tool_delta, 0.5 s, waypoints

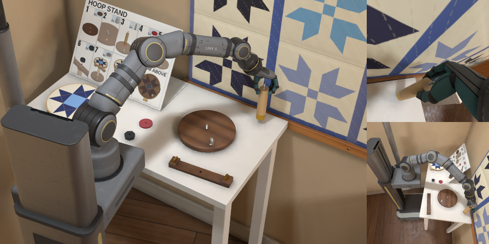R 290 1284 1615, 0 100 0, 99 0 12, 25, tips 13 19 104, 20 57 105, 5 56 106. Base. Camera 1425, 1 66 75, 100 -1 0

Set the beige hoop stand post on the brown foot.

R491458462500500405485t501520494i499491498m499491496 B500500500
